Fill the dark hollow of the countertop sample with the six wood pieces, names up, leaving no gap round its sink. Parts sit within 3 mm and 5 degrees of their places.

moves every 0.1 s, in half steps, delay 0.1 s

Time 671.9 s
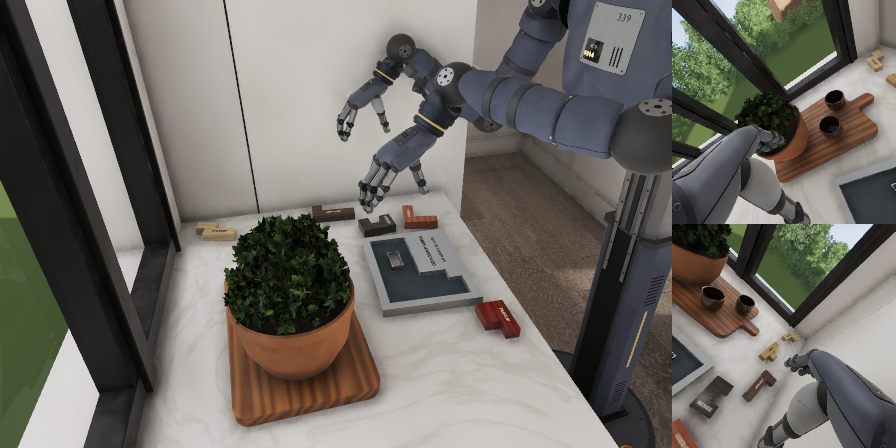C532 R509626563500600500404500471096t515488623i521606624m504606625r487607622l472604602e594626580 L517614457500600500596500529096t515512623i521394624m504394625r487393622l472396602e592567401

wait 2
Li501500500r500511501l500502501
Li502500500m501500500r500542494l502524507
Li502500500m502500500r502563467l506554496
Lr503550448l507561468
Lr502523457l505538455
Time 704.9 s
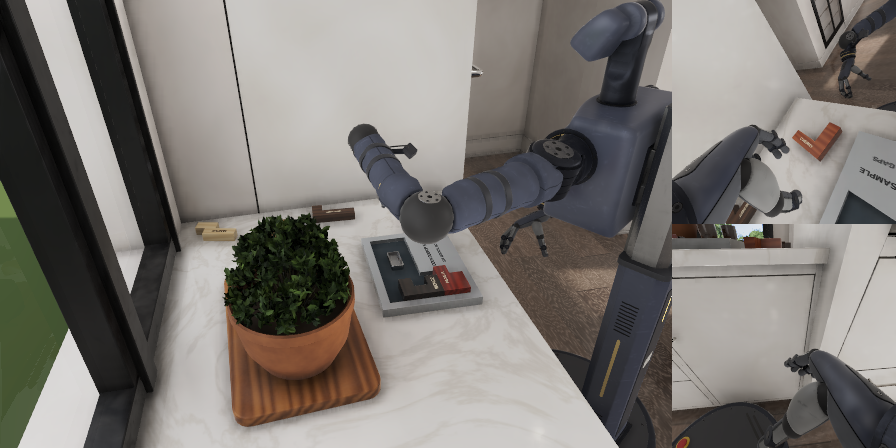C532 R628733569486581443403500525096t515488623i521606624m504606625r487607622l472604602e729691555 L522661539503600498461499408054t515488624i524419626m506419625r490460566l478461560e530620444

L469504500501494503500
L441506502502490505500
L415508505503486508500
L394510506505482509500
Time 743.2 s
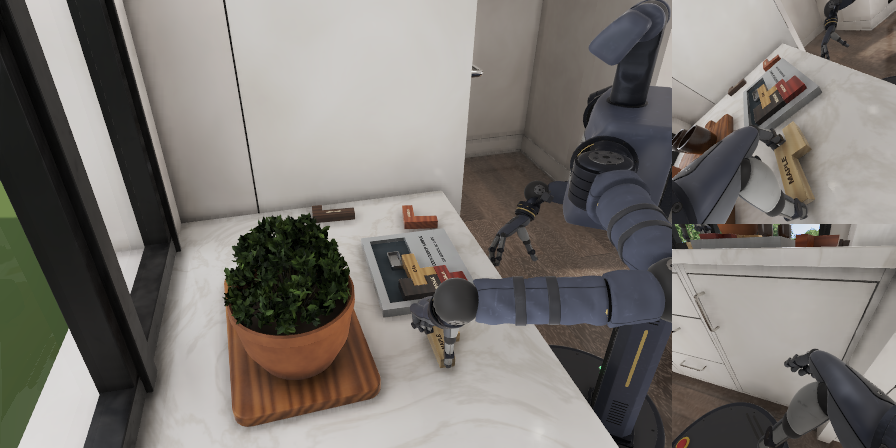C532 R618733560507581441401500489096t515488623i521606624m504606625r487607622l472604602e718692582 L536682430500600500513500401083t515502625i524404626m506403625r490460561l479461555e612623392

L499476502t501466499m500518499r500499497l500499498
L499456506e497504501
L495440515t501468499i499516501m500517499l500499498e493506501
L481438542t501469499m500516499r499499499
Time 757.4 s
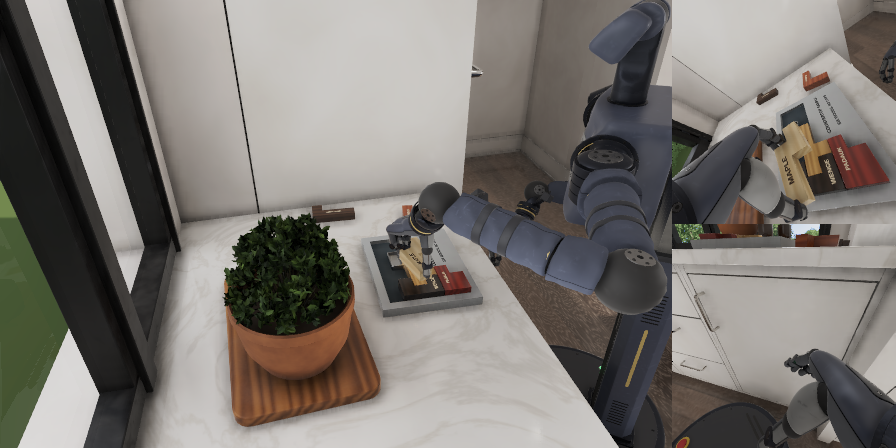C532 R618733560507581441401500489096t515488623i521606624m504606625r487607622l472604602e717691582 L529661470500600500538500407084t515503625i524404625m506404625r490457556l478459551e595621395

L499500502 B500500461
L500500504500502500500 B500500448
R501500503 L500500504 B500500438
B500500432
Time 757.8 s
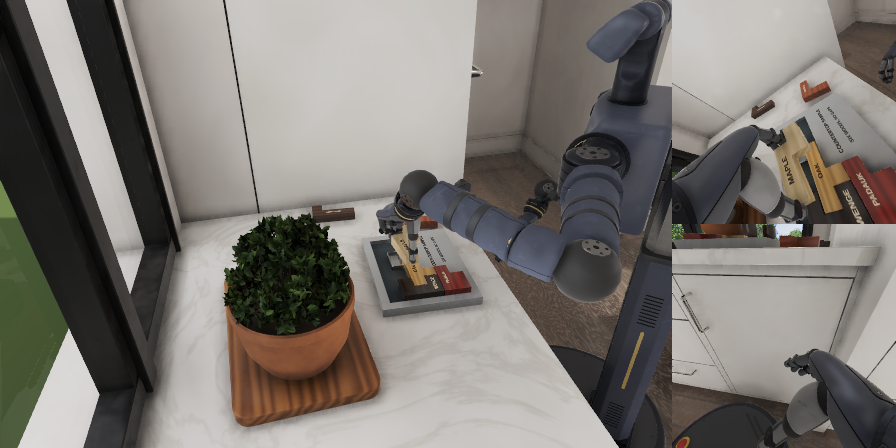C532 R625733566498581441400501504096t515488623i521606624m504606625r487607622l472604602e727691573 L524661490500600500522501403084t515503625i524404625m506404625r490457556l478459551e578621407

B500500429
B500500430
B500500435
B500500444
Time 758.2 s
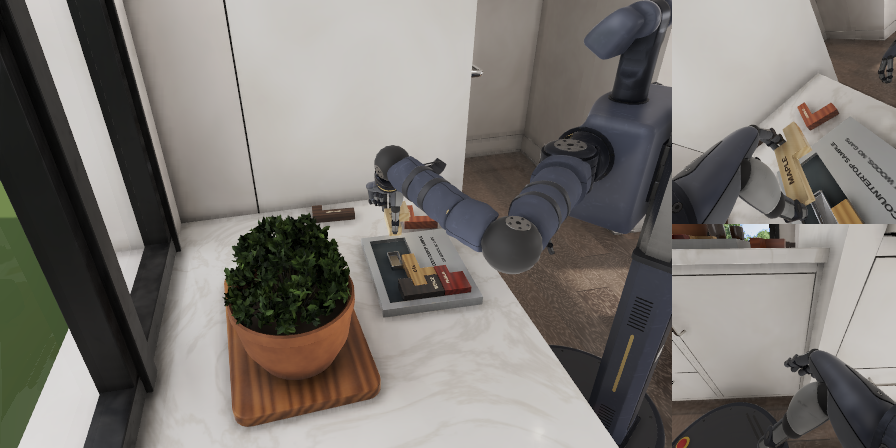C532 R635733572487581443403500523096t515488623i521606624m504606625r487607622l472604602e735691562 L521661517500600500504500400084t515503625i524404625m506404625r490457556l478459551e561621422

L500498500 B500500455
B500500469
B500500485
R498500499 L500500496 B496500497
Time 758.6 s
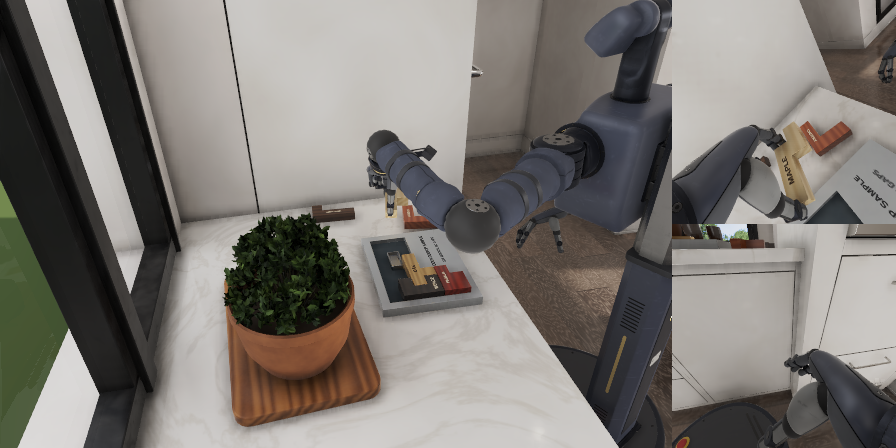C532 R643733575480581445406500535096t515488623i521606624m504606625r487607622l472604602e741691551 L522661534500600500492500400084t515503625i524404625m506404625r490457556l478459551e548621438

B486500501
B473500501
B462500501
B452500501
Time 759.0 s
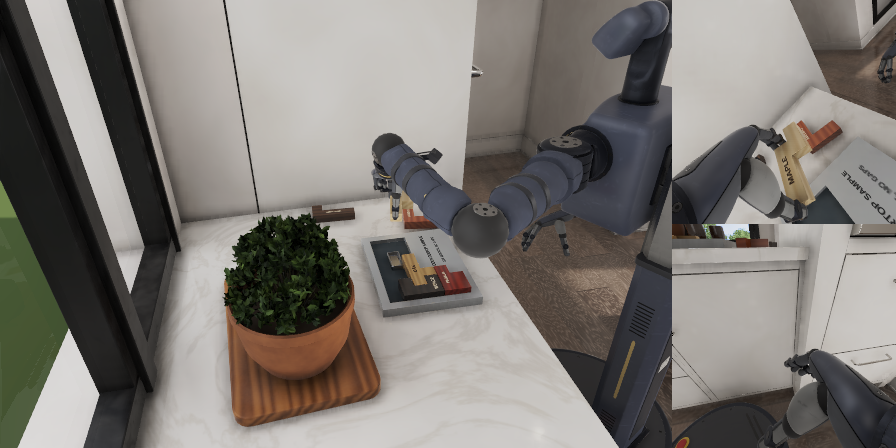C532 R647733569480581444406501534096t515488623i521606624m504606625r487607622l472604602e744692546 L527661528500600500492500400084t515503625i524404625m506404625r490457556l478459551e552621433

B444500501
B438500501
B436500501
B436500501
